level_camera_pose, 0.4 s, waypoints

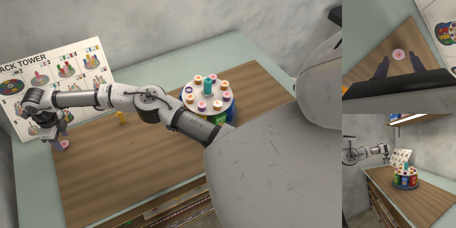R -449 805 528, -2 100 0, 1 0 100, 54. Base. Camera 862, -4 78 62, 100 6 0
R388701382498600500501500600054 B500500500

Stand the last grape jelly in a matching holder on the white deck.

R387707382
